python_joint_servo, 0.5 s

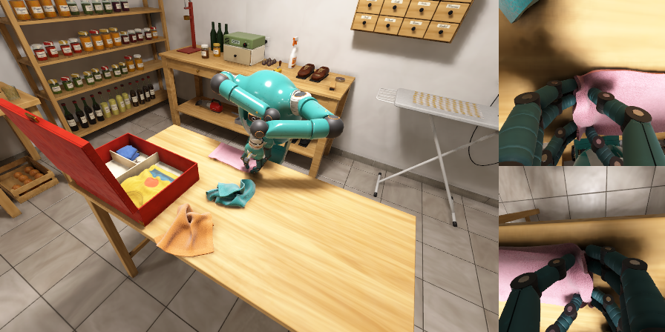R joints 145 9 -95 74 112 -83 1, 418 170 20, 8 -15 -99, 2 99 -15, 14, tips 0 -17 145, 12 13 147, -12 14 147. L joints 114 73 -74 105 -73 84 -32, 498 173 20, -9 -15 -98, 1 -99 15, 14, tips 0 16 145, 12 -14 147, -12 -15 147. Torso joints 330. Base. Camera 1244 566 714, -68 -37 -63, -51 86 5
right.servo_j([2.529, 0.161, -1.653, 1.285, 1.947, -1.449, 0.021])
right.gripper.move(0.014)
right.move_thumb(0.000, -0.017, 0.145)
right.move_index(0.012, 0.013, 0.147)
right.move_middle(-0.012, 0.014, 0.147)
left.servo_j([1.991, 1.273, -1.297, 1.833, -1.275, 1.468, -0.556])
left.gripper.move(0.014)
left.move_thumb(0.000, 0.016, 0.145)
left.move_index(0.012, -0.014, 0.147)
left.move_middle(-0.012, -0.015, 0.147)
torso.move(0.330)
base.move(0.000, 0.000, 0.000)

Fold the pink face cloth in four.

right.servo_j([2.534, 0.135, -1.665, 1.255, 1.956, -1.498, 0.012])
right.gripper.move(0.000)
right.move_thumb(0.000, -0.009, 0.146)
right.move_index(0.012, 0.003, 0.147)
right.move_middle(-0.012, 0.005, 0.147)
left.servo_j([1.968, 1.284, -1.280, 1.834, -1.254, 1.430, -0.576])
left.gripper.move(0.000)
left.move_thumb(0.000, 0.010, 0.146)
left.move_index(0.012, -0.005, 0.147)
left.move_middle(-0.012, -0.006, 0.147)
